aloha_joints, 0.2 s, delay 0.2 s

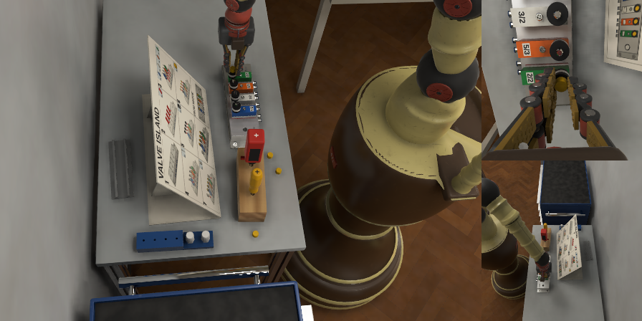R joints 33 16 39 95 0 29 -123, 463 -284 115, 0 0 -100, 100 0 0, 14. Torso joints 313. Base. Camera 616 617 1280, -11 -45 -89, -99 10 7
[0.581, 0.279, 0.684, 1.657, -0.002, 0.511, -2.146, 0.11, 0.313, 0.000, 0.000, 0.000]

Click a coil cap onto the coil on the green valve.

[0.581, 0.284, 0.681, 1.652, 0.002, 0.523, -2.150, 0.22, 0.313, 0.000, 0.000, 0.000]
